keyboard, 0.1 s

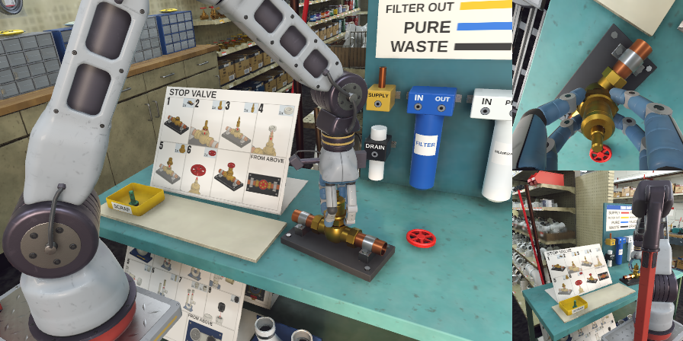R 131 429 666, 0 100 0, 0 0 100, 27, tips 20 -21 145, 18 22 145, -18 22 145, -18 -21 145. Camera 514, -3 43 90, 100 7 0

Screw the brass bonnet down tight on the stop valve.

> e7 x15
